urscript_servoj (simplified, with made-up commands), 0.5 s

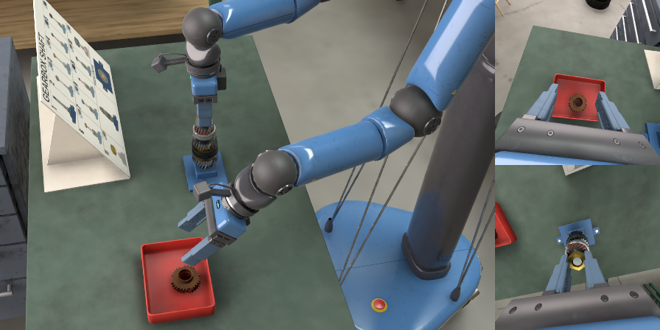R joints -29 39 61 0 -99 -147, 584 61 180, 0 0 -100, -8 -100 0, 27. L joints 21 17 81 18 -60 153, 662 371 157, 67 -4 -74, -6 -100 0, 68. Torso joints 845. Base. Camera 740 1129 1155, -16 -67 -72, -98 21 3
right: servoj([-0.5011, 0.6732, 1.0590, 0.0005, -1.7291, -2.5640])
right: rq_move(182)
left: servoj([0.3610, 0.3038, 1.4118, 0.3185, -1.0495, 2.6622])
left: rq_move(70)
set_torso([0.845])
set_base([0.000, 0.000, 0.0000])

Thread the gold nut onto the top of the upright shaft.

right: servoj([-0.5022, 0.6734, 1.0552, -0.0015, -1.7254, -1.8947])
right: rq_move(209)
left: servoj([0.3607, 0.3045, 1.4109, 0.3182, -1.0497, 2.6625])
set_base([0.000, 0.000, -0.0002])
